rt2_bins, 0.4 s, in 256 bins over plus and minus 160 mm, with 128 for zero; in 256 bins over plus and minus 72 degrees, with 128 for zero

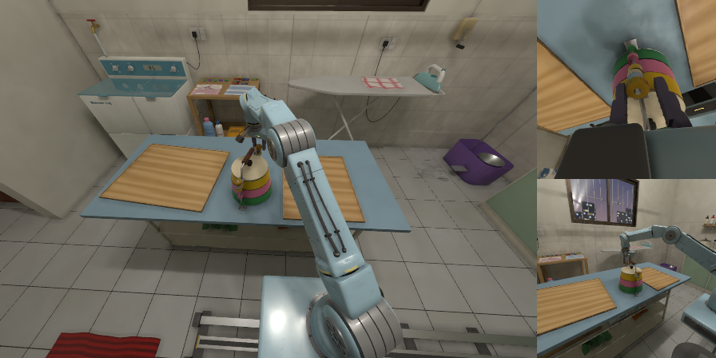R 671 273 182, 0 -1 -100, -37 -93 1, 35. Base. Camera 19 188 674, 67 3 -74, 4 -100 0

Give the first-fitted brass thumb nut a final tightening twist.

0 128 128 128 128 128 128 188 128 128 128
